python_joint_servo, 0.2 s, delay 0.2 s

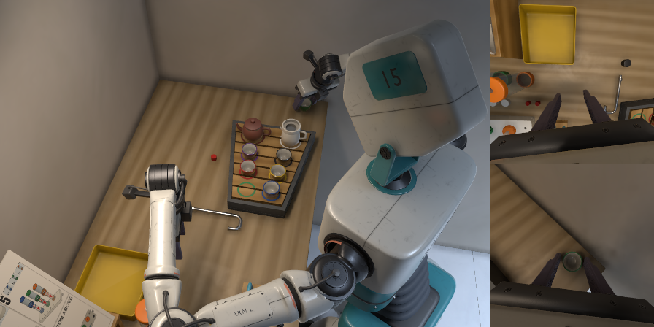R joints 111 63 -122 107 -109 66 74, 527 -375 27, 37 -17 -91, -41 -91 0, 58. L joints 102 66 -85 110 -80 103 -95, 410 320 138, 0 0 -100, 64 -77 0, 56. Torso joints 291. Base. Camera -95 645 1159, 41 -47 -78, -76 -65 -1
right.servo_j([1.929, 1.096, -2.125, 1.875, -1.900, 1.153, 1.293])
right.gripper.move(0.058)
left.servo_j([1.775, 1.147, -1.488, 1.921, -1.394, 1.794, -1.653])
left.gripper.move(0.056)
torso.move(0.291)
base.move(0.000, 0.000, 0.000)

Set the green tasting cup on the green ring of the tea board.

right.gripper.move(0.040)
